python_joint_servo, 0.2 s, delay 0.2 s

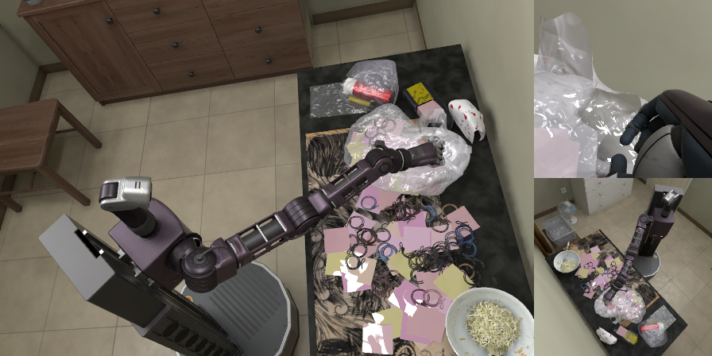R joints 71 11 12 29 149 36 -153, 773 -376 101, 44 -25 -86, 73 -46 50, 5, tips 14 27 90, 15 52 91, 6 37 61, -8 34 54, -18 33 49. Torso joints 502. Camera 94 -759 1375, 21 49 -84, 69 -69 -23
arm.servo_j([1.233, 0.200, 0.202, 0.510, 2.594, 0.627, -2.665])
arm.gripper.move(0.005)
arm.move_thumb(0.014, 0.027, 0.090)
arm.move_index(0.015, 0.052, 0.091)
arm.move_middle(0.006, 0.037, 0.061)
arm.move_ring(-0.008, 0.034, 0.054)
arm.move_little(-0.018, 0.033, 0.049)
torso.move(0.502)

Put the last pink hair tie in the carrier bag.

arm.servo_j([1.259, 0.194, 0.219, 0.638, 2.643, 0.763, -2.757])
arm.move_index(0.015, 0.051, 0.091)
arm.move_middle(0.006, 0.037, 0.062)
arm.move_little(-0.017, 0.033, 0.049)
